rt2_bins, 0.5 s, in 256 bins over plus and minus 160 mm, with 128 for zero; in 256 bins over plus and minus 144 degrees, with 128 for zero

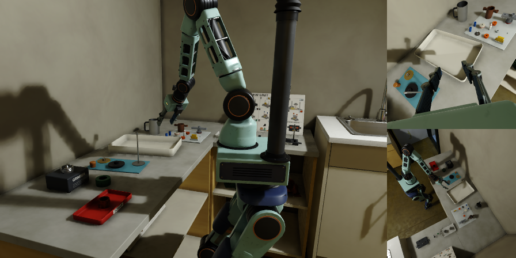R 375 -376 196, 44 -53 -72, -77 -64 0, 62. Camera 81 944 494, 11 -96 -24, -99 -12 1

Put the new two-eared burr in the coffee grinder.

0 55 67 110 128 128 120 140
